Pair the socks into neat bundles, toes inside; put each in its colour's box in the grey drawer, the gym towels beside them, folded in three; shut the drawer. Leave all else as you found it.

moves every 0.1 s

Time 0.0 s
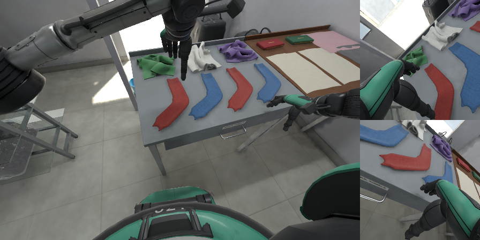C557 R602605326500600501486499599096t515488623i521606624m504606625r487607622l472604602e617495246 L500563344500600500514500401096t515512623i521394624m504394625r487393622l472396602e426534291 E492548

Lm500501500r500501500
R499498500t500506501i500494501m500494500r500494500l500496502 L496500498500501500500t500494501i500506501m500506500r500506500l500504502
R498497500500499500500t500511501i500489501m500488500r500488500l500491504 L490501495500502500500t500489501i500511501m500512500r500512500l500509504
R497494500500498500500t500511501i500488501m500488500r500488500 L481502491500504500500t500489501i500512501m500512500r500512500l500508504
R495491500500498500500t500512500i500488500m500488500r500488500 L473503486500507500500t500488500i500512500m500512500r500512500
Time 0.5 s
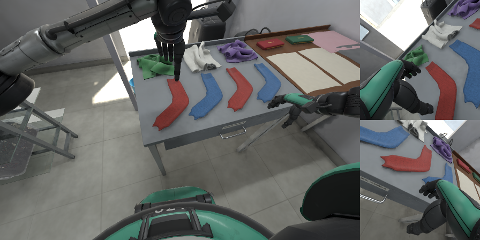C557 R601603326500600501485499599080t515499624i521594626m504595625r488595622l472596606e616493247 L494564341500600500509500400080t515501624i521406626m504406625r488406622l472404606e420535289 E492548

R494489500500498500500t500503500i500499500m500499500r500494500l501495502 L465504483500509500500t500497500i500501500m500501500r500506500l501505503
R493488500500497500500t500515501i500493501m500496500r500494500l501494503 L460505481500510500500t500485500i500507500m500504500r500505500l501507503
R494487501500496500500t500503500i500498500m500497500r500498500l501493503 L457505479499510500500t500497500i500502500m500503500r500502500l500507502e453505470
R494487501500496500500t500504500m500495500r500496500 L457505479499510500500t500496500i500504500m500505500r500504500l500504501e454503465
R493487500500497500500i500499499m500495500 L457505479499510500500t499500500i500500499m500501500e456503460
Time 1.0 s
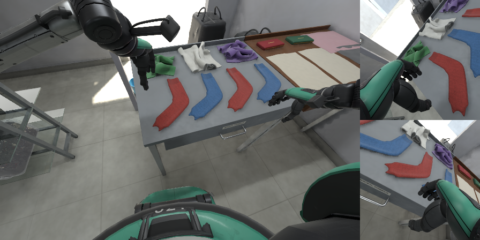C557 R598597326500600501479499598065t515508625i521588626m504588625r488587622l473588609e611486248 L473566331500600501491501400065t515492625i521413626m504412625r488413622l472412609e397539275 E492548

R493487500500497500500t500503500m500499500 L457506479499510500500t501482499i500509500m500504500e459502456
R493487501500497500500t501522498i500489500m500494500 L457505479500510500500t499500500i500502500m500503500e461500451
R493487501499496500500t500500499i500499500m500499500 L457505479500511500500t501491499i500507500m500505499e465497447
R494487500499496500500t500495500 L456505479499511500500t500510500i500497500m500501500
R494487501500497500500 L456505479499510500500m500499500
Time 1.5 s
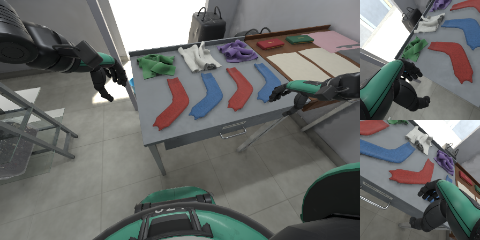C557 R594590326501600500473500596059t515511624i521585625m504585625r488586622l473588609e603478250 L450569319500600500471500404055t515486624i521418625m504416625r488414622l473412609e378538248 E492548

R494488501500497500500 L457505479500510500500
R493488500500496501500 L458505479500510500500m500499500
R493487500500496501500 L457506480499510499500
R493487501500497500500e492492496 L456505480499510499500
R493487501500497500500e497496493 L456505479500511500500
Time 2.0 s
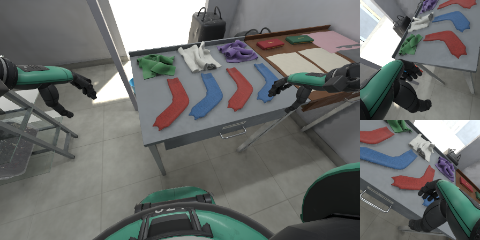C557 R590583327500600500467500594062t515509625i521585625m504585625r488586622l473588609e597473250 L427572308500600500454500411062t515492624i521415625m504415625r488414622l473412609e372530217 E492548

R494487501500497500500e500498491 L457505479500511500500
R495488500500497500500e500499491 L461505480500510500500
R495490500500497500500e501499492 L465505483500508500500
R495492501e501499495 L473504488500506501500
R497494501500499500500e500499497 L481502492500505501500e503500490
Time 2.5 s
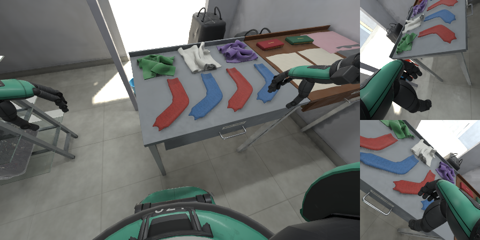C557 R587578327500600500462500593062t515509625i521585625m504585625r488586622l473588609e598472246 L409575299500600501441501419062t515492624i521415625m504415625r488414622l473412609e375523200 E492548

R499497501500499500500e500500498 L489501495499503500500
Re500501499
hold
hold
hold
B501497501
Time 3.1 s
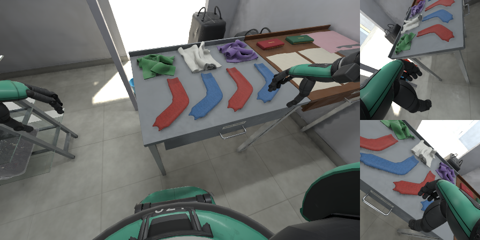C557 R587577327500600500462500592062t515509625i521585625m504585625r488586622l473588609e597472245 L407575298500600500439500420062t515492624i521415625m504415625r488414622l473412609e375524199 E492548

B503488504
B506476508
R504502501 B509465512
B512455515
B515447518
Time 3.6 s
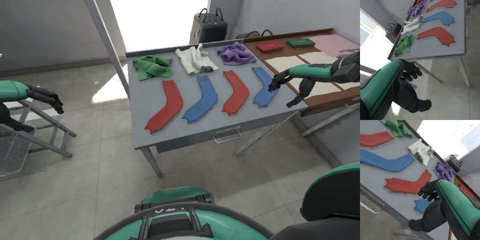C557 R587577327501600501462500592062t515509625i521585625m504585625r488586622l473588609e598472245 L407575298500600500439500420062t515492624i521415625m504415625r488414622l473412609e376524199 E492548

B517441520
B517438521
B517437522
B517439521
B516443519
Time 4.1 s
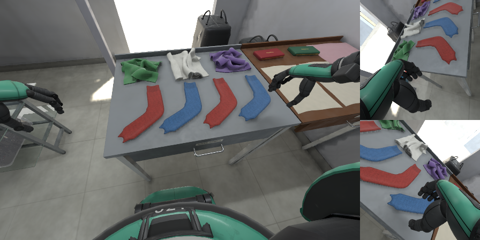C557 R587577327500600500462500592062t515509625i521585625m504585625r488586622l473588609e597472245 L407575298500600500439500420062t515492624i521415625m504415625r488414622l473412609e375524199 E492548

B514449517
B512457515
B509468511
B506479507
hold
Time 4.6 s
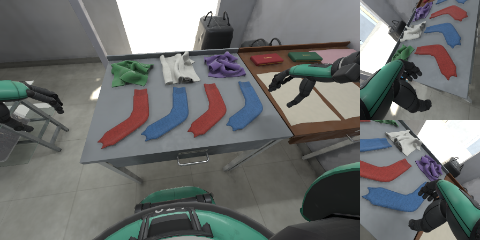C557 R587578327500600500462500592062t515509625i521585625m504585625r488586622l473588609e596472244 L407574298500600500439500420062t515492624i521415625m504415625r488414622l473412609e374524198 E492548

hold
hold
hold
hold
hold
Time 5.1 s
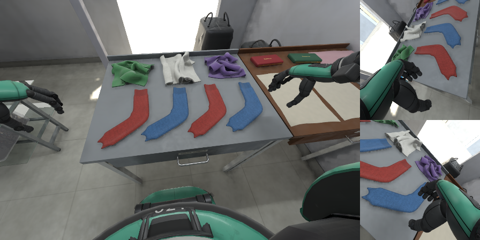C557 R587577327500600500462500592062t515509625i521585625m504585625r488586622l473588609e597472245 L407575298500600500439500420062t515492624i521415625m504415625r488414622l473412609e375524199 E492548

hold
L499500499
hold
hold
E501499
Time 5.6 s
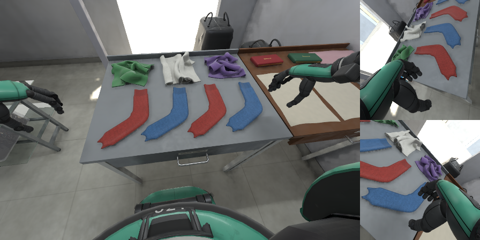C557 R587577327500600500462500592062t515509625i521585625m504585625r488586622l473588609e598472245 L407575298500600500439500420062t515492624i521415625m504415625r488414622l473412609e375524199 E492548

E505489
E510476
E512472
hold
hold
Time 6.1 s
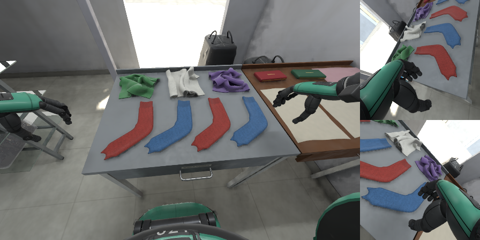C552 R591579322500600500465500594062t515509625i521585625m504585625r488586622l473588609e598474239 L410577300500600500436500423062t515492624i521415625m504415625r488414622l473412609e374525202 E495543

hold
hold
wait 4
R500499501
R501499502501502502500
R502499504503503504500
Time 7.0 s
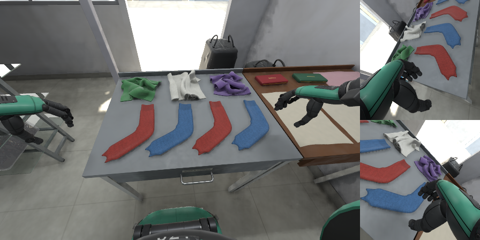C551 R592579322498600501468498595062t515509625i521585625m504585625r488586622l473588609e599474238 L410577301500600500436500423062t515492624i521415625m504415625r488414622l473412609e374526203 E495542

R503498506504504505500
R503498508505505506500
R503498510506507508500
R503498512506508509500
R503499513507508510500
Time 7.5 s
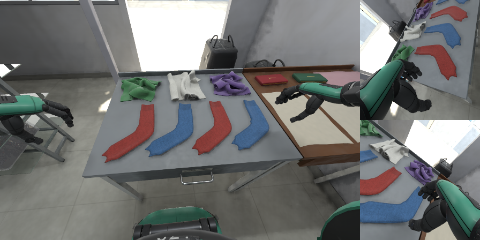C551 R593578328485598512480485597062t515509625i521586625m504585625r488586622l473588609e607482234 L410577301500600500436500423062t515492624i521415625m504415625r488414622l473412609e374526203 E495542

R503501514507509512500
R501502516507510514500
R499504517506510515500
R495506519505510516500
R490508520505509516500
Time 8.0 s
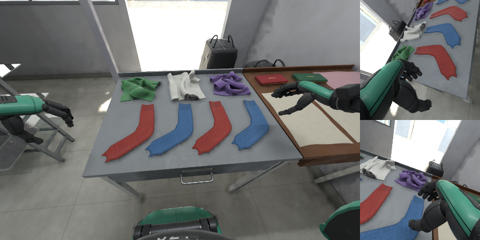C551 R591580337463589527504472596062t515509625i521586625m504585625r488586622l473588609e620499230 L410577301500600500436500423062t515492624i521415625m504415625r488414622l473412609e374526203 E495542

R484510522504508517500
R477511523502507518500
R470511524500505519500
R461511525499503518500e507550522
R453511527498502517500e504552526
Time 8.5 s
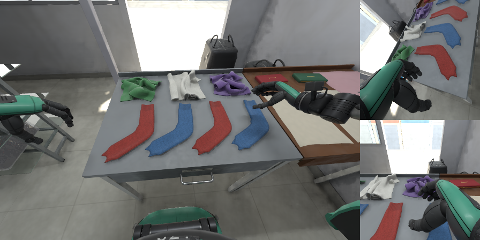C551 R575585350439572533522475594062t515509625i521586625m504585625r488586622l473588609e627523237 L410577300500600500436500423062t515492624i521415625m504415625r488414622l473412609e374525203 E495542

R445510528496499515500e498552533
R443510528495498511500e491545539
R442510527494497507500
R442512526494496502500
R443516524493496497500e474530546
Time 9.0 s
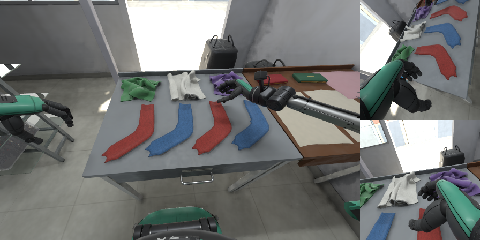C551 R543592364427565521519489598062t515509625i521586625m504585625r488586622l473588609e621547258 L410577300500600500436500423062t515492624i521415625m504415625r488414622l473412609e374526203 E495542

R444516523493496493500e469524546
R444514521493496491500e465519546
R444512516493496488500
R444509512494495487500
R444504508495494486500
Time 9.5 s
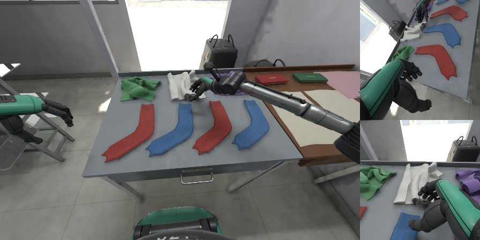C551 R513599372440580505508500600062t515509625i521586625m504585625r488586622l473588609e602557282 L410576300500600500436500423062t515492624i521415625m504415625r488414622l473412609e374525203 E495542

R445502503495494485500
R447498499496494485500
R450495495497494485500
R453492493498494485500
R457491491499495485500
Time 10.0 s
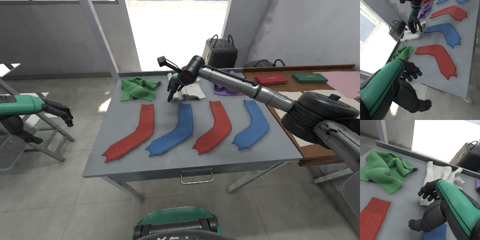C551 R487597370464593494498506600062t515509625i521586625m504585625r488586622l473588609e577555297 L410577300500600500436500423062t515492624i521415625m504415625r488414622l473412609e374525203 E495542

R461490489499495486500
R465489487500495486500
R469488487500496487500
R474488487501496488500
R478489487501497490500
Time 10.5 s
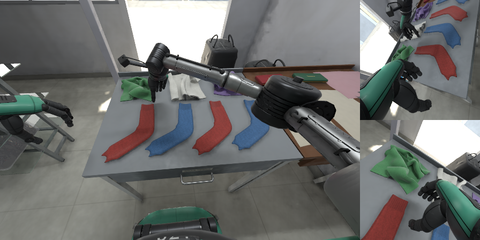C551 R471592363488599492491507599062t515509625i521586625m504585625r488586622l473588609e557549303 L410577300500600500436500423062t515492624i521415625m504415625r488414622l473412609e374525203 E495542

R481490488501498491500
R484491490501498492500
R488493492501498494500
R492494494501499495500
R494496495500499497500
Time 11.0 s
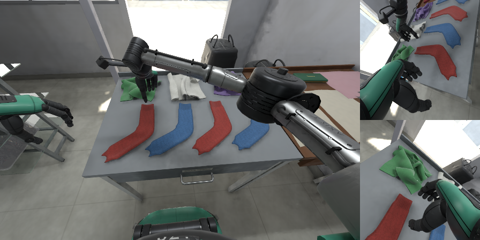C551 R464588359500600493490507599062t515509625i521586625m504585625r488586622l473588609e546544303 L410577300500600500436500423062t515492624i521415625m504415625r488414622l473412609e374525203 E495542

hold
hold
R500499500
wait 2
Rt500503500i500497500m500497500r500497500l500497500 L506501499500501500500t500499500r500503500l500503500
R498500500t500510499i500494500 L513503499t500489500i500505500m500503500
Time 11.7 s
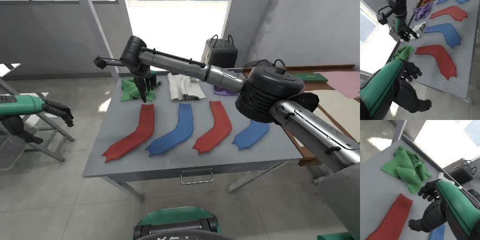C551 R464588358500600493489507599061t515509625i521585625m504585625r488585622l473587610e545544303 L411577300500600500435500424062t515492624i521415625m504415625r488415622l473413609e374526203 E495542

R497501501500500499500t500501500i500498500m500498500r500498500l499500500 L522506499501503499500t500498500i500502500m500502500r500502500l500502500
R496503501t500508500i500495500m500497500r500499500l499500500 L529509499501504499500t500490500i500505500m500503500r500501500l500501500
R495506502t500497500i500501500m500499500 L534514498502505499500t500503500i500499500
R494509502 L536519498502506498500m500501500
R495512502m500501500 L535525499502507498500i500499500
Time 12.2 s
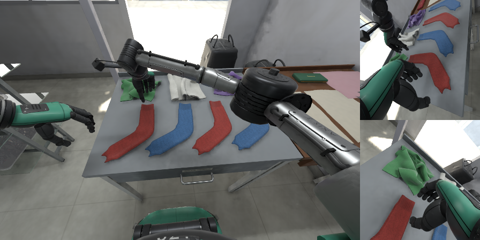C551 R461590359501600493490507599053t515513624i521581625m504582625r488583622l472585610e541544302 L427583300502600502430503429054t515487625i521418626m504418625r488417622l473415609e373527208 E495542

R495516501501500500500 L530530500502507498500
R495522502 L522535501502506498500
R496526502e493505497 L513539501502504498500
R497527502e494501498 L507537502501502499500
R498524501e496503498 L503531502
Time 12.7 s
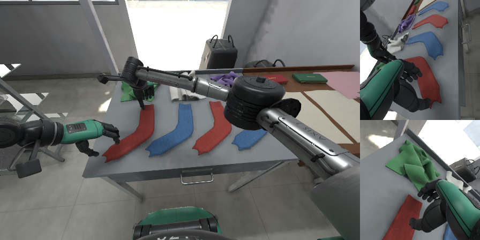C551 R459603361501600493489507599056t515512624i521582625m504582625r488583622l472585610e538548301 L437602301505600504424507436056t515489625i521418626m504418625r488417622l473415609e371533218 E495542

R500519500 L501523501
R500512500 L500514501
R500506500 L501507500
L501502500
hold
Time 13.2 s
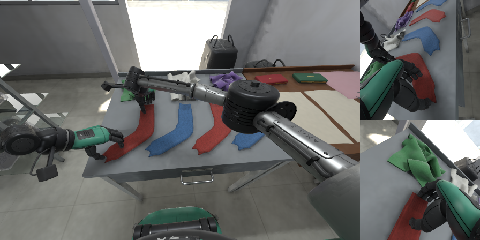C551 R459609361501600494489507599056t515512624i521582625m504582625r488583622l472585610e537550300 L438609301505600504424507436056t515489625i521418626m504418625r488417622l473415609e371535220 E495542

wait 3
L500499500
hold
L500499500
hold
hold
R500502502 L500502500
R499505504 L500505500
R499506505 L500507500
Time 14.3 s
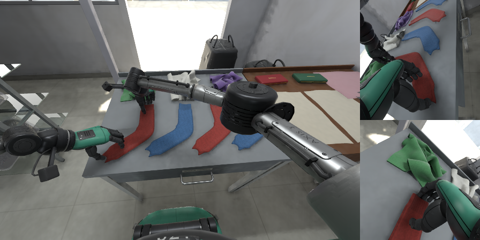C551 R458610362501600493489507599056t515512624i521582625m504582625r488583622l472585610e536550300 L438611301505600504424507436056t515489625i521418626m504418625r488417622l473415609e371535221 E495542

R499506505 L500507500
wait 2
R500499500
hold
L500500500
R500501500 L500501500
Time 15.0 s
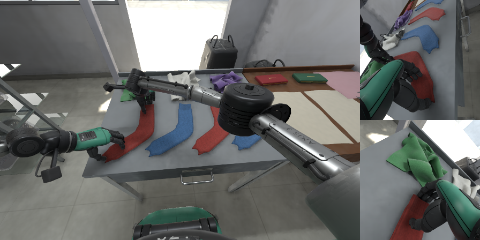C551 R458611363501600493489507599056t515512624i521582625m504582625r488583622l472585610e534551299 L437612301505600505424507436056t515489625i521418626m504418625r488417622l473415609e371536221 E495542

R500502499 L500502500
R500503499 L500502500
R500502500 L501502500
R500503500 L501503499
L500503500
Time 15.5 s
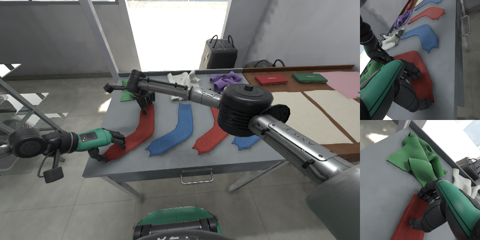C551 R458612363501600494489506599055t515512624i521582625m504582625r488583622l472585610e534551299 L438613302505600505424507436056t515489625i521418626m504418625r488417622l473415609e371536222 E495542

L500503500
hold
hold
R501503500
Ri500501500
Rm500501500
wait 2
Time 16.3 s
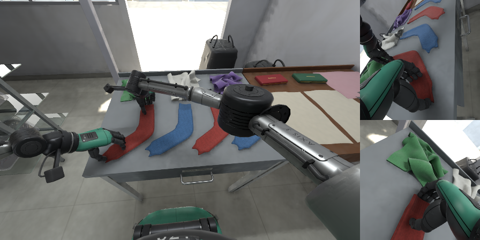C551 R458612363501600494489506599056t515512624i521582625m504582625r488583622l472585610e534551299 L438613302505600504423506436056t515489624i521418626m504418625r488417622l473415609e371536222 E495542

L500502500500500500500
R500503500501500500500 L500503500499500501500
R500504499502500500500i500501501 L500503501498500502500
R501504499503500500500 L500503501498500502500
R501503500502500500500m500501501 L500502500499500502500
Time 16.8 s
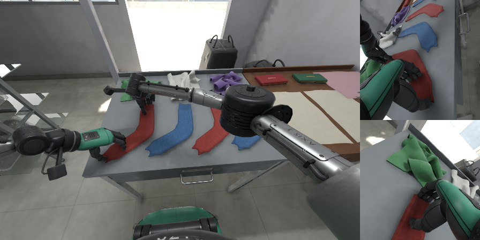C551 R458613363500600499489501599056t515512624i521582626m504583625r488583622l472585610e536552300 L438614302502600502423502436056t515488624i521418626m504418625r488417622l473415609e371537224 E495542

Lt499500500
Ri500502500m500499500
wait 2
R501503499t500505500i500496500m500495500r500495500l500496500 L500502501t500495500i500505500m500505500r500505500l500505500
R501503498i500495500 L501503502
R501504497t500505500m500495500r500495500 L501503502i500505500m500505500r500505500
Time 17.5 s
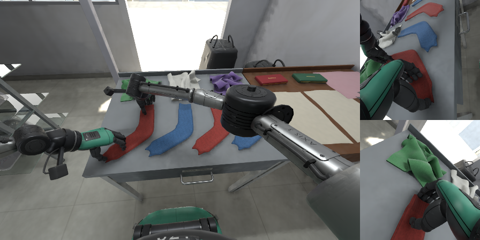C551 R458613363500600499489501599051t515514624i521581626m504579625r488579622l472582610e536552300 L438614302501600502423502436053t515488624i521421626m504421625r488421622l473419609e371538224 E495542

R500504497t500504500m500495500r500495500l500497499 L502503502i500505500m500505500r500505500l500505500
R501504497t500504500i500494500m500495500r500495500l500497500 L502503502i500505500m500505500r500505500l500505500
R501504496t500504500m500495500r500495500l500496500 L502503502t500495500i500505500m500505500r500505500l500505500
R501504496t500504500m500495500r500495500l500495500 L502502502t500495500i500506500m500505500r500505500l500505500
R501504496t500504500i500494499m500495500r500495500 L502503502t500494500i500506500m500505500r500505500l500505500
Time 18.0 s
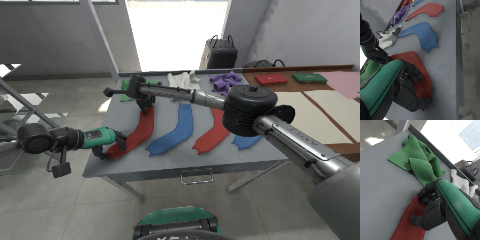C551 R458613361500600499489501599041t515519624i521578626m504572625r488572622l472576609e537552300 L439614303501600502423502436043t515486625i521427626m504428625r488428622l473426609e371538226 E495542

R501504496t500504500i500494499m500495500r500495500l500496500 L501503502t500494500i500506500m500505500r500505500l500505500
R501504497t500504500i500493500m500495500r500495500l500495500 L501503502t500494500i500506500m500504500r500505500l500505500
R501504497t500503500i500495500m500495500r500495500l500495500 L502503502t500494500i500506500m500504500r500505500l500505500
R501504497t500503500i500495500m500495500r500495500l501495500 L502503502t500493500i500506500m500504501r500505500l500505500
R501505496t500504500i500493500m500495500r500495500l501495500 Lt500493499i500507499m500504500r500505500l500505500
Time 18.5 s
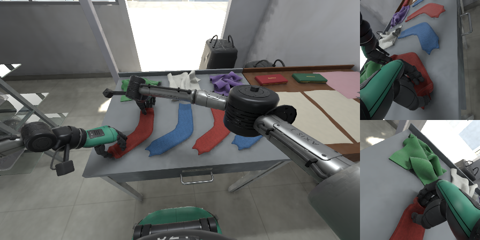C551 R458613360500600499489501599028t515525624i521573626m504564625r488564622l472569609e538553300 L440614304501600502423502436032t515481625i521435626m504434625r488436622l472434609e372539227 E495542

R501504496t500504500m500495500r500495500l500495500 L501503501t500492499i500507499m500505500r500505500l500505500
R501504496t500504500i500494500m500495500r500495500l500495500 L502503502t500493500i500506500m500505500r500505500l500505500
R501505496t500504500i500492499m500494500r500494500l500495500 Li500505500m500505500r500505500l500505500
R501505496t500504500i500492499m500494500r500494500l500495500 L501503501499500500500t500495500i500505500m500504500r500505500l500505500
R501504496t500504500i500492499m500494499r500494500l500495500 L501504502t500493500i500506500m500505500r500505500l500505500
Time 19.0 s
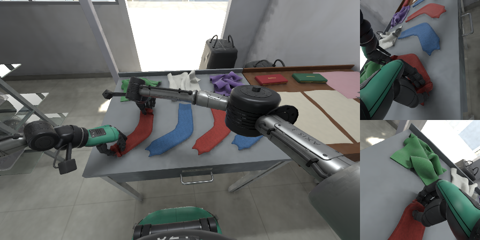C551 R458613358500600499489501599014t515531624i521565626m504556626r488556622l472561609e539553300 L441614305501600502423502436017t515474625i521443626m504442625r488443622l472442609e372540228 E495542

R501504497t500504501i500494500m500494500r500494500l500495500 L501504502t500492499i500506500m500505500r500505500l500506500
Rt500503500i500495500m500495500r500494500l500495500 L500503501t500492499i500506499m500504500r500505500l500506500
Rt500503500i500495500m500495500r500494500l500495500 Lt500492499i500506498m500505500r500506500l501506500
R500505500t500505500i500494500m500495499l500494500 Li500506498m500505500r500505500
Ri500495500l500494500 L499503499t501495500m500504500
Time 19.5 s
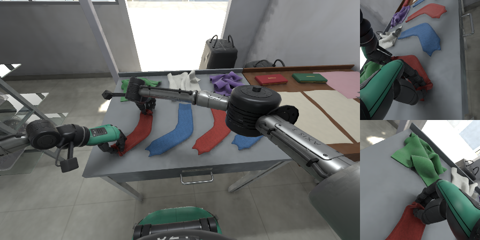C551 R459613358500600499489501599003t515535625i521556626m504550626r488547622l472553609e539553300 L442614306502600501423502436002t514466624i521449625m504449625r488451622l472450610e372541229 E495542

R501504500t500501500i500494500 L499504499t501494500i500504499m500504500
Ri500494499 Lt501493498i500502499m500501499
Ri500493498 Lt502484495i499507497m500504498
Rt500509498i499496498 Lt503476491i498512495m500506497
Rt501517495i499493497m501495497 Lt503475491i498513495
